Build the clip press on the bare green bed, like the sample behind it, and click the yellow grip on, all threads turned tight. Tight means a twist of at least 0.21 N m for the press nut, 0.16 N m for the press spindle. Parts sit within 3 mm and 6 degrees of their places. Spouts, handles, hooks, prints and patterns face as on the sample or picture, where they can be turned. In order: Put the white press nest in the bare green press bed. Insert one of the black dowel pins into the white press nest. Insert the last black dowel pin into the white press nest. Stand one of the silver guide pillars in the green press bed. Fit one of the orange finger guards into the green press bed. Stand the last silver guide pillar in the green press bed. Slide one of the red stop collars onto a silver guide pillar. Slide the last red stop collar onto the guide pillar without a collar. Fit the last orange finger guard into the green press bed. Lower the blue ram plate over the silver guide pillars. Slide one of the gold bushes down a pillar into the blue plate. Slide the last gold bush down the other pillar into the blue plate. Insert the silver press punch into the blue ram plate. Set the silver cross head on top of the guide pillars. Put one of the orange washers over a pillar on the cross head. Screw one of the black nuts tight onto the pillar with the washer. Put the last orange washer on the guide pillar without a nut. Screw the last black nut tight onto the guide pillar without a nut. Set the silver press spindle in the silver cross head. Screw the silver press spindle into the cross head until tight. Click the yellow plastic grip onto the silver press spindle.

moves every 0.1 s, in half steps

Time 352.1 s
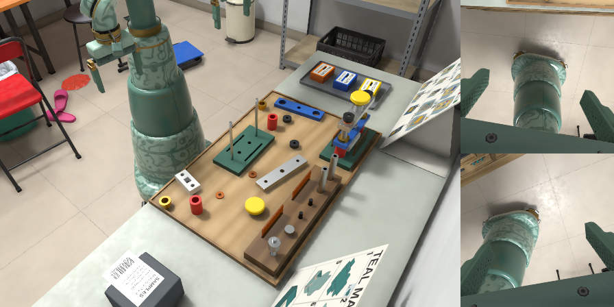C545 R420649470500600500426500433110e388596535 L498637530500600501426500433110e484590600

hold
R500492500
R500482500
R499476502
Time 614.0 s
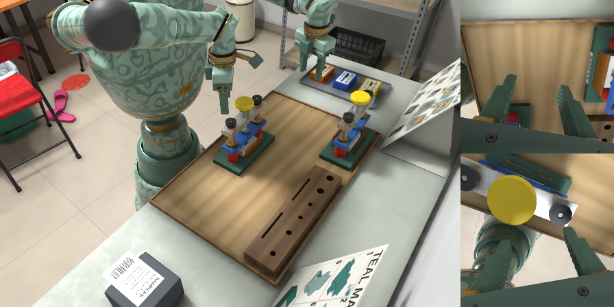C545 R491656450501600500497500400062e447573400 L556662492500600500563500422050e551633560

R445490427501484503500
R464496413501484503500
R488502410499486502500
R506506415499486502500
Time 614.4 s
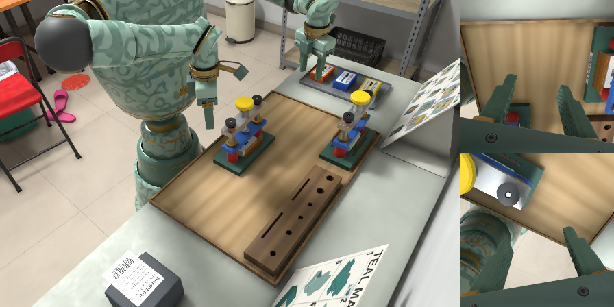C545 R483655433500600500508500400062e430577390 L556662492500600500563500422050e551633560

R514512435499488502500
R513514456500492500500
R508508477
R503502492
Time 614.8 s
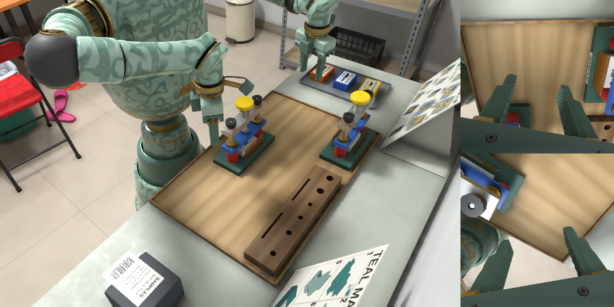C545 R485658423499600500514501401062e426581387 L556662492500600500563500422050e551633560

hold
hold
hold
hold
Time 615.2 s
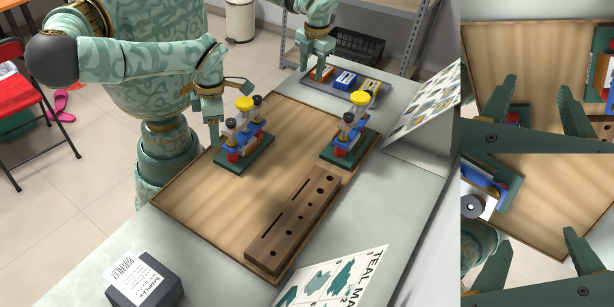C545 R486658423500600500514500401062e426581387 L556662492500600500563500422050e551633560

hold
hold
hold
hold
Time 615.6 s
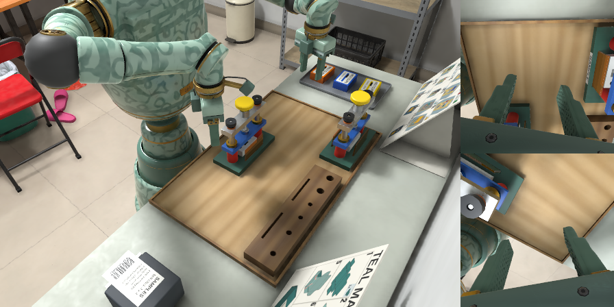C545 R486658423500600500514500401062e426581387 L556662492500600500563500422050e551633560

hold
hold
hold
hold
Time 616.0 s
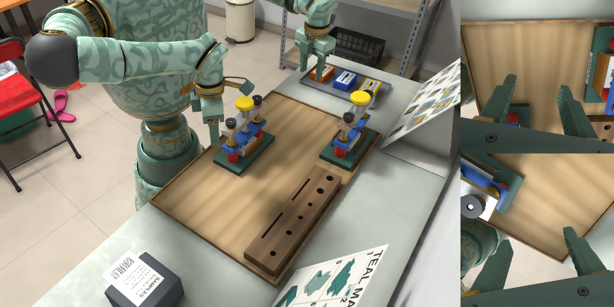C545 R486658423500600500514500401062e426581387 L556662492500600500563500422050e551633560

done
